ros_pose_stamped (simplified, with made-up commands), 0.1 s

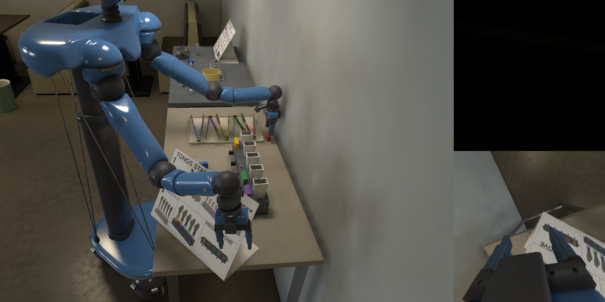R 592 -549 176, 18 -12 -98, -98 -1 -17, 79. L 684 345 65, -1 0 -100, 19 -98 0, 79. Base. Camera 623 -1194 992, -9 81 -58, 99 14 4
right_pose: {position: {x: 0.5919, y: -0.5494, z: 0.1763}, orientation: {x: -0.703, y: 0.703, z: -0.106, w: 0.018}}
right_gripper: {position: 0.0789}
left_pose: {position: {x: 0.6844, y: 0.3451, z: 0.0649}, orientation: {x: -0.995, y: -0.097, z: 0.004, w: 0.001}}
left_gripper: {position: 0.0791}
base: {forward: 0.0000, left: 0.0000, turn_left: 0.000}

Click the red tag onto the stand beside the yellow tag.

right_pose: {position: {x: 0.5916, y: -0.5496, z: 0.1763}, orientation: {x: -0.703, y: 0.703, z: -0.106, w: 0.018}}
left_pose: {position: {x: 0.6856, y: 0.3461, z: 0.0595}, orientation: {x: -0.995, y: -0.097, z: 0.003, w: 0.001}}
base: {forward: 0.0000, left: -0.0001, turn_left: 0.000}
